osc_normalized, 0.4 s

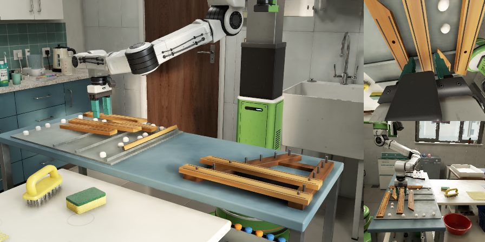R 549 -449 74, 0 5 -100, -100 -1 0, 51. Base. Camera 1677 675 470, -81 -52 -27, -54 84 0

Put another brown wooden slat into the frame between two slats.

[0.001, 0.007, -0.154, 0.000, 0.000, 0.000, -0.09, 0.000, 0.000, 0.000]
